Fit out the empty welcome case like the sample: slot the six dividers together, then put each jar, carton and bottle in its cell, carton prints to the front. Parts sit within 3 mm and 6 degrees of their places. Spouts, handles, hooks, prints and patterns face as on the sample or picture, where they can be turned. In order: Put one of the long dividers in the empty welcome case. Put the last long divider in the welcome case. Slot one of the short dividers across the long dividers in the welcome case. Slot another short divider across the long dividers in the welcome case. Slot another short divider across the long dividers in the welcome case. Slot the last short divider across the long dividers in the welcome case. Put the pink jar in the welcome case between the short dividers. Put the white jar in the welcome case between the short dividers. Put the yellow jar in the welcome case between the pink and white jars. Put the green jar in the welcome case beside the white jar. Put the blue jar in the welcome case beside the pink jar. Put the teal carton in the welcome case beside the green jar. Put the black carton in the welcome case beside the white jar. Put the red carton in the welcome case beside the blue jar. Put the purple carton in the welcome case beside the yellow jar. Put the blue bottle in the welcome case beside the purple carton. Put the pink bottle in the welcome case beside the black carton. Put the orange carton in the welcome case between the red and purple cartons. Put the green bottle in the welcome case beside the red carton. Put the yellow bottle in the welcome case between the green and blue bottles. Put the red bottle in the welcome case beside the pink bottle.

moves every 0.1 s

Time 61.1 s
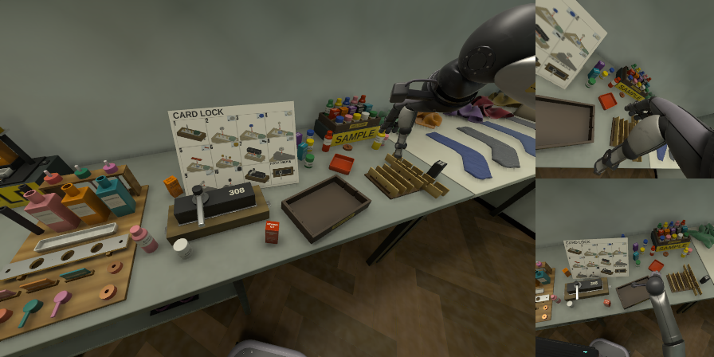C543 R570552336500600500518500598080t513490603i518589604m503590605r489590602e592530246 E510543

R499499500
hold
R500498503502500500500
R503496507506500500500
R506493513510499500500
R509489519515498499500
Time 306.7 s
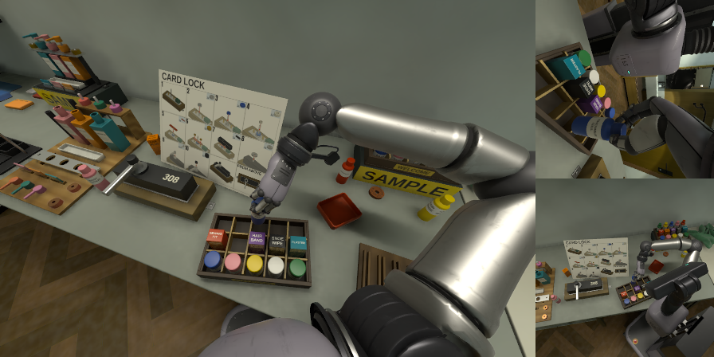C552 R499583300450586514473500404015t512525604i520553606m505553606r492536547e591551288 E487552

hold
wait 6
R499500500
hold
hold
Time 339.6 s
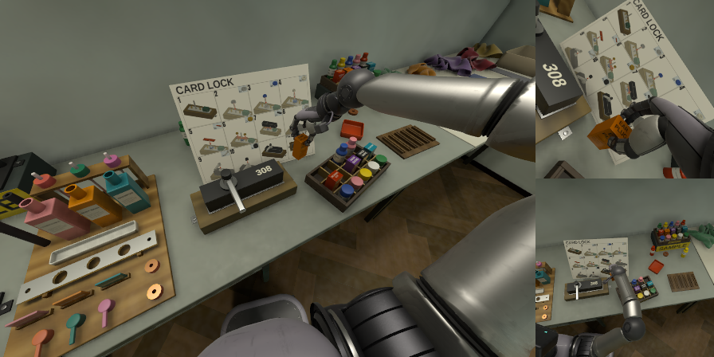C552 R528587356500600499436500577025t512520604i520557605m506557605r491536547e584529278 E487552

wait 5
R498499500
hold
hold
hold
hold
B499501501
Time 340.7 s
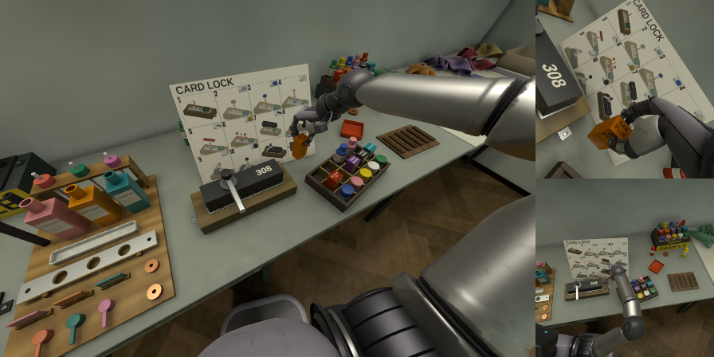C552 R528587356500600499436500577025t512520604i520557605m506557605r491536547e584529278 E487552

B498502503
B498502503
hold
hold
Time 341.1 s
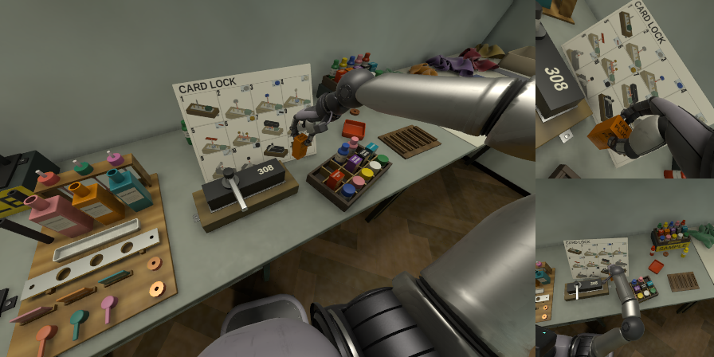C552 R528587356500600500436500577025t512520604i520557605m506557605r491536547e584529278 E487552

hold
Re503504501
R498499499e510514504
Re517524507
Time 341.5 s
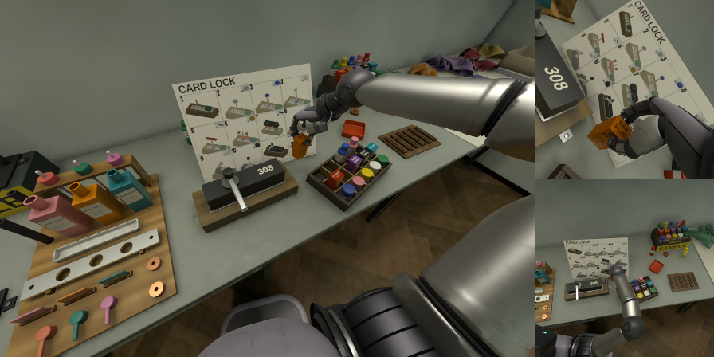C552 R528587356500600499436500577025t512520604i520557605m506557605r491536547e585530278 E487552

Re520532510
Re520536511
Re518537511
Re515537511
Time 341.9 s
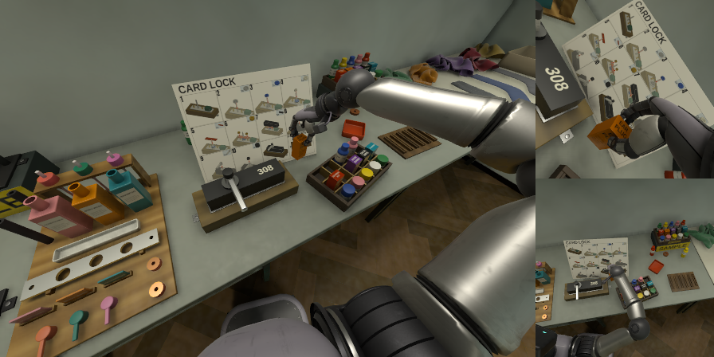C552 R528587356500600499436500577025t512520604i520557605m506557605r491536547e590540281 E487552

Re512535510
Re509533510
Re507531509
Re505529509
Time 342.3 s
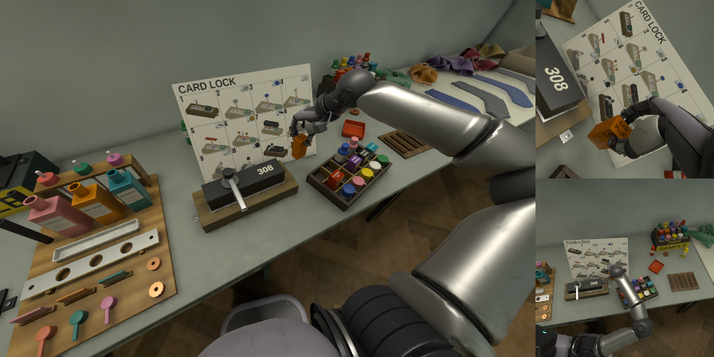C552 R528587356500600499436500577025t512520604i520557605m506557605r491536547e594551285 E487552

Re504528508
Re502526508
Re501526508
Re500526508
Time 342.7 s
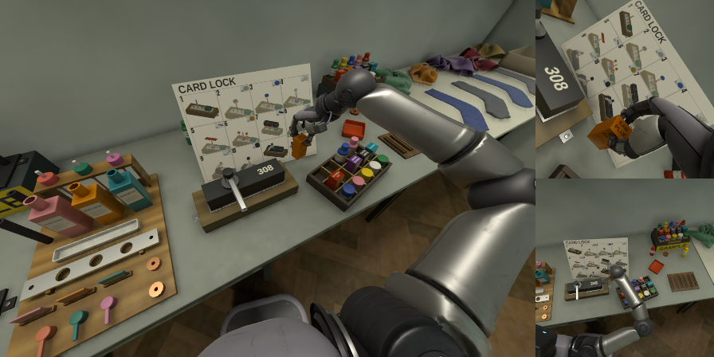C552 R528587356500600499436500577025t512520604i520557605m506557605r491536547e595559287 E487552

Re499526508
Re498525508
Re497525508
Re496525508
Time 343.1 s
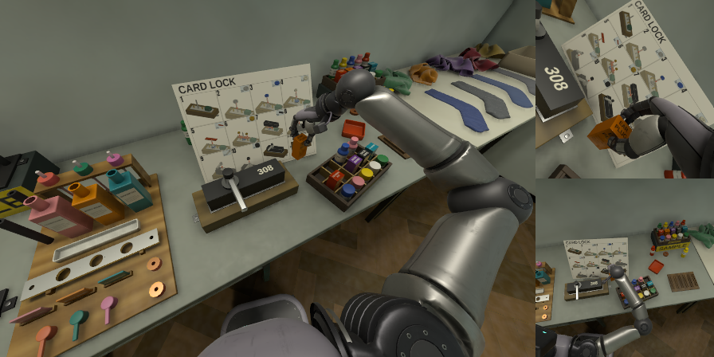C552 R528587356500600499436500577025t512520604i520557605m506557605r491536547e594567290 E487552

hold
hold
R500498500
hold
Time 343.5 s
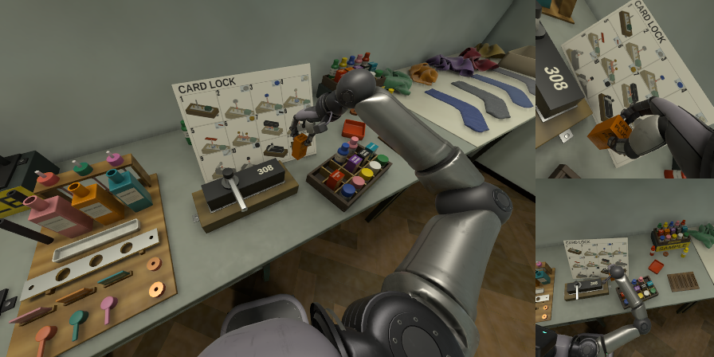C552 R528587356500600499436500577025t512520604i520557605m506557605r491536547e593571291 E487552

hold
hold
R500488499e497501504
R501476498
R507459495
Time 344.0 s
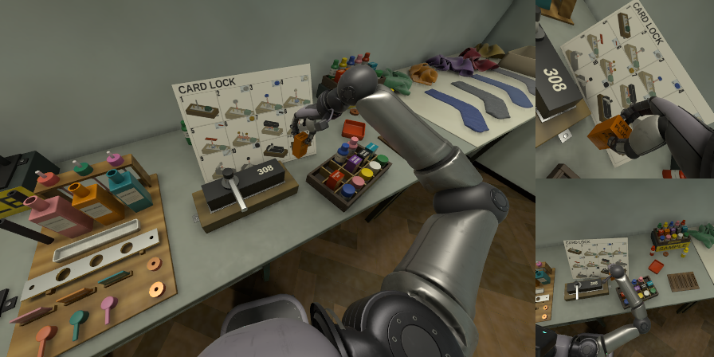C552 R528585356500600499436500577025t512520604i520557605m506557605r491536547e592572292 E487552

R515448492
R529446487501500499500
R542453482
R555469479
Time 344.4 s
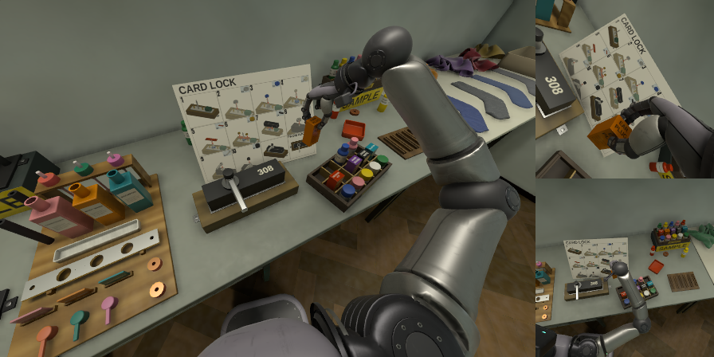C552 R536569353500600500436500577025t512520604i520557605m506557605r491536547e593567291 E487552

R562486477
R561508477
R555526479
R543545483
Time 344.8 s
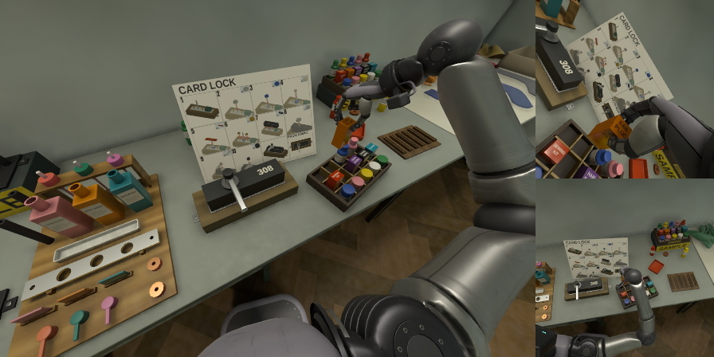C552 R554569346500600500436500577025t512520604i520557605m506557605r491536547e602568278 E487552

R532556487
R520560492499500500500t501508499m499497500
R511556495
R505543497
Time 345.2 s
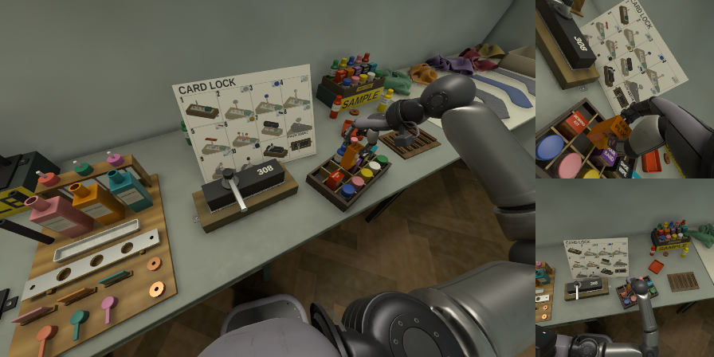C552 R563587343500600500436500577025t512520604i520558605m505558606r491536547e608571265 E487552

R501529498
R500516499
hold
hold
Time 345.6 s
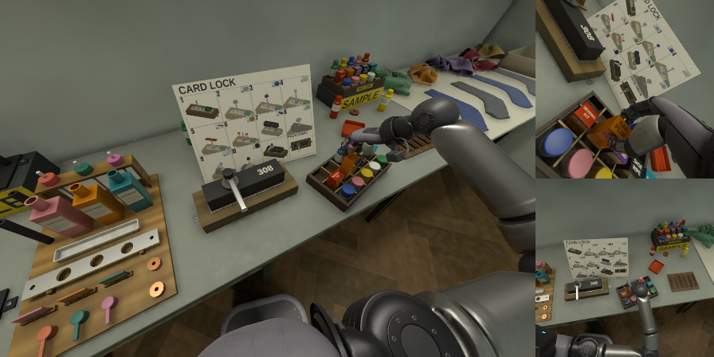C552 R564594343500600500436500577025t512520604i520558605m505558606r491536547e609571262 E487552

hold
hold
R498508500502500499500
R497517501503499498500
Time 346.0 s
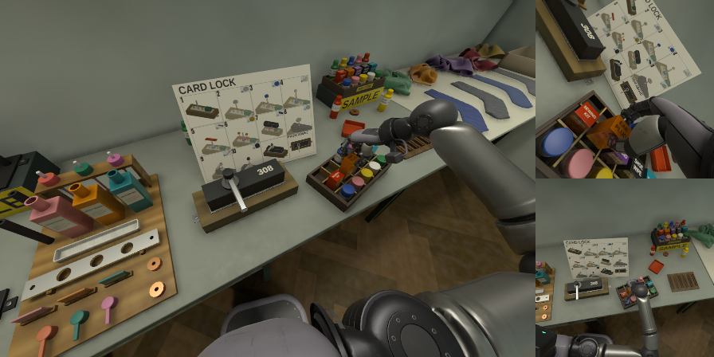C552 R563595343501600501436500577025t512520604i520558605m505558606r491536547e609571261 E487552

R497526500
R498528500
R499523500501500499500
R499516500
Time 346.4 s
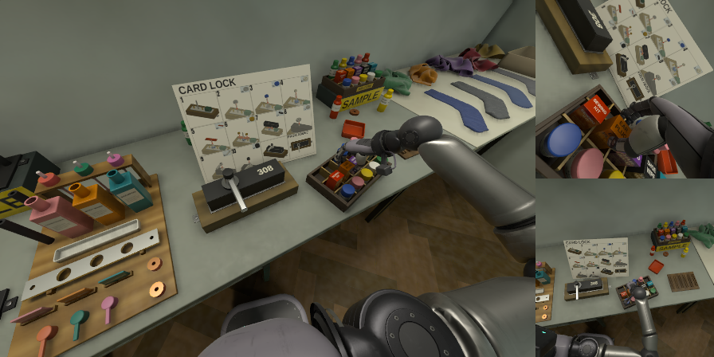C552 R563603343502600502435500576025t512520604i520558605m505558606r491536547e609571260 E487552

R499510500
hold
R499503500
hold
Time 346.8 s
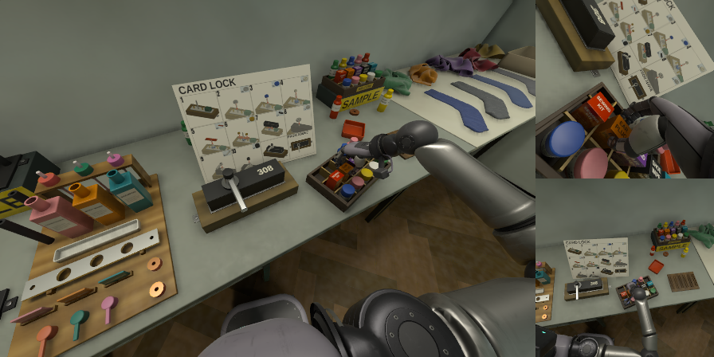C552 R563605343502600503436500576025t512520604i520558605m505558606r491536547e609572259 E487552

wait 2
Rt500504499i500498499m500498499
Rt500499500i500499500m500499500
Rt500498500i500502500m500502500
Rt500497500i500503500m500503500
Rt500497500i500504500m500504500
Rt500496500i500505500m500506500r500499502
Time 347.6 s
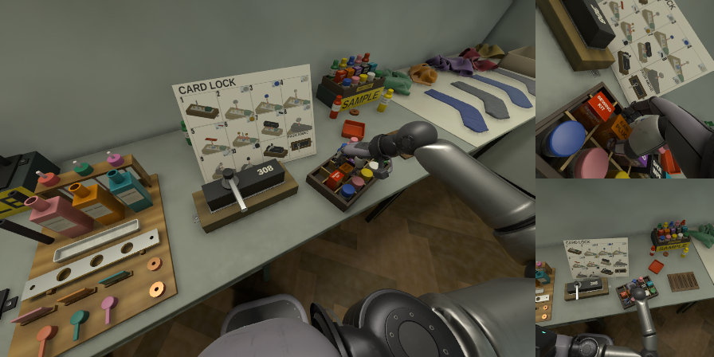C552 R563606343502600502436500576031t512517604i520561605m505560606r491536547e609572259 E487552

Rr500499504
Rr501498505
Rr501499505
Rr500499504
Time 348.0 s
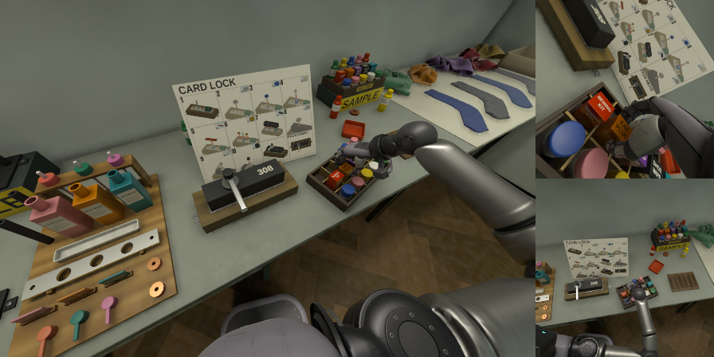C552 R563606343502600503436500576038t512514604i520564605m505565606r492534553e609572259 E487552

R499495500r500500503
R499487500
R497474501500501500500
R495461502500504500500
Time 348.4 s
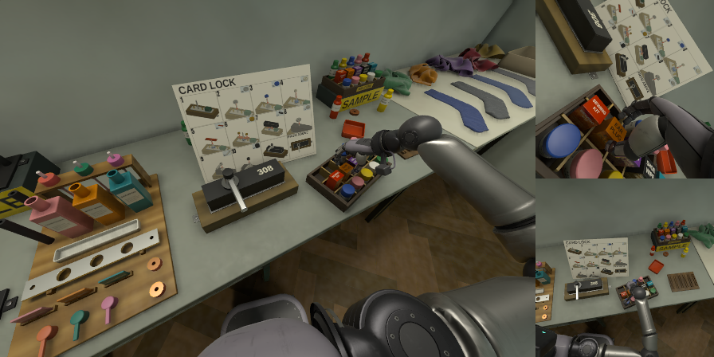C552 R563601343502600503436500577038t512514604i520564605m505565606r492534555e609571260 E487552

R490453506500509500500
R483450510500515500500
R478454513500520501500
R475462515500523501500
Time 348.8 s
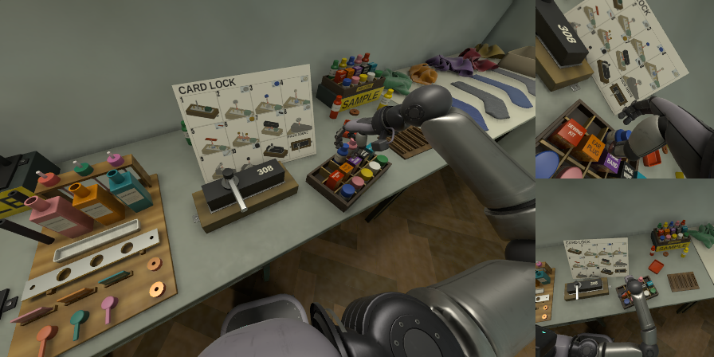C552 R558587346502600502449500586038t512514604i520564605m505565606r492534555e607571267 E487552

R474469516500525501500
R473475517500525501500e483497537
R473478517500525501500e479496539
R473480516500524501500
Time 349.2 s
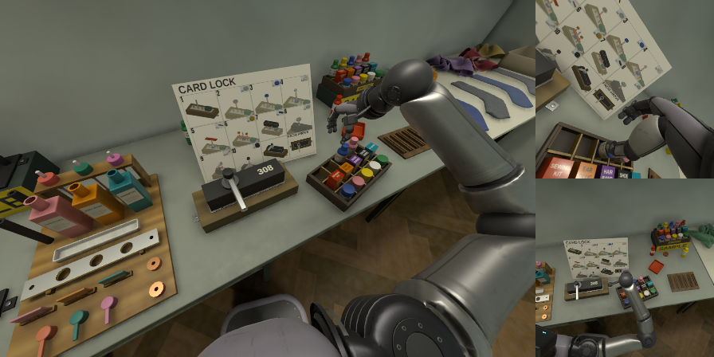C552 R550578352502600501473500596038t512514604i520564605m505565606r492534555e602569278 E487552

R473480516500524501500
R473480516500524501500
R474482515500524501500
R476483514500522500500
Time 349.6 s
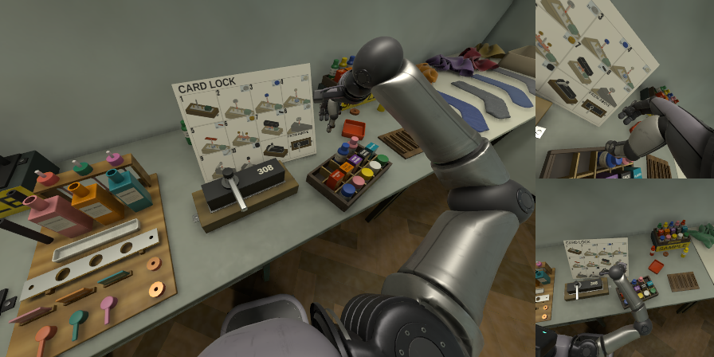C552 R542573357500600500499500600038t512514604i520564605m505565606r492534555e594566290 E487552

R481486511500518500500
R486490508500512500500
R491494504501507500500
R495497502
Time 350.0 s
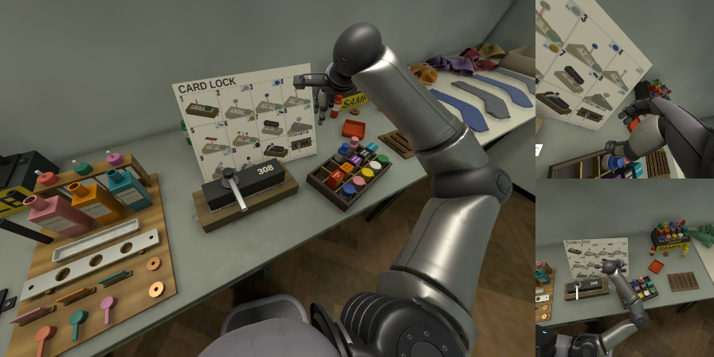C552 R538570359500600500512500599038t512514604i520564605m505565606r492534555e588563296 E487552

hold
hold
R499499499
R499499499500500500500
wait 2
B500501501
B499509506
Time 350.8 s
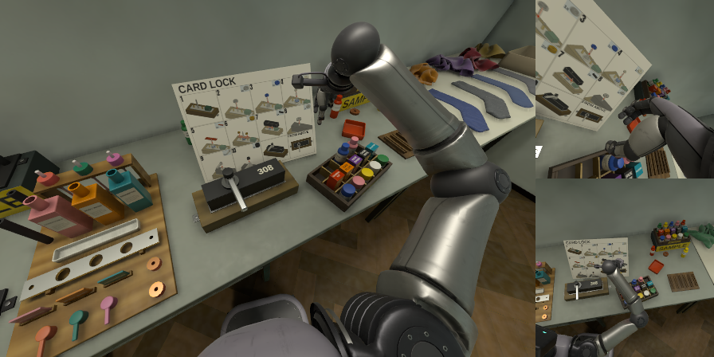C552 R538570360500600500513500599038t512514604i520564605m505565606r492534555e587562296 E487552

B496523516
B493538527
B491549535
B491554539
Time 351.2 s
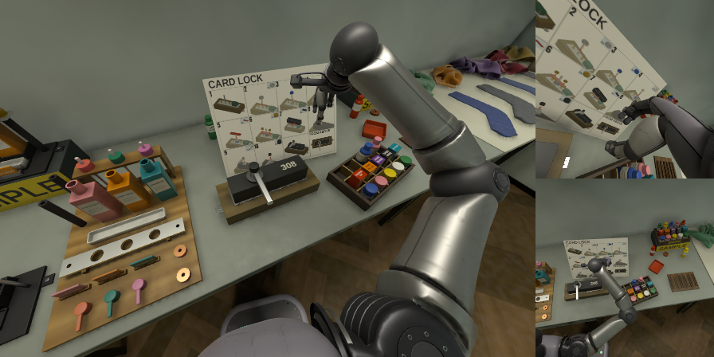C552 R537569359500600500513500599038t512514604i520564605m505565606r492534555e587562296 E487552

B491553538
B492545532
B494532523
B497516512
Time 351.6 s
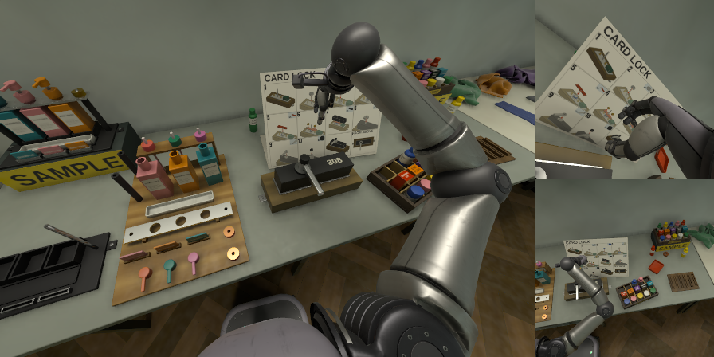C552 R538569360501600500513500599038t512514604i520564605m505565606r492534555e589563296 E487552

B502508506
B509513510
B517527519
B523540527
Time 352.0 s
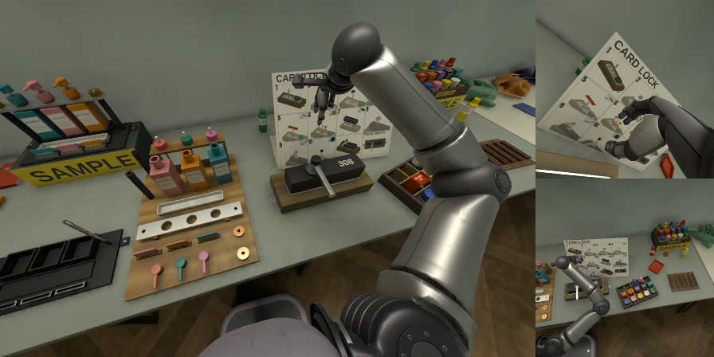C552 R537570360499600500513500599038t512514604i520564605m505565606r492534555e585563296 E487552

B527548532
B529550535
B528548533
B524542529
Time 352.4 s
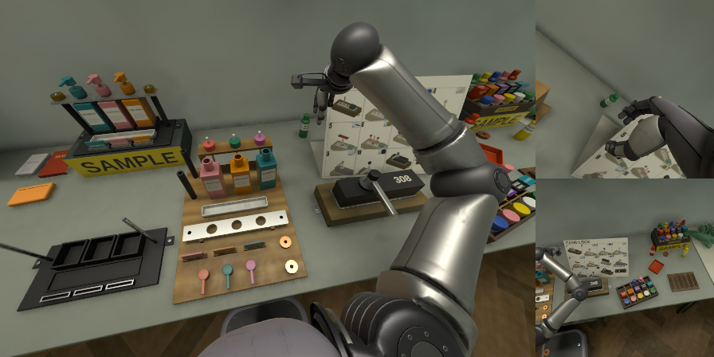C552 R538570360500600500513500599038t512514604i520564605m505565606r492534555e588562296 E487552

B518532522
B510519514
hold
hold
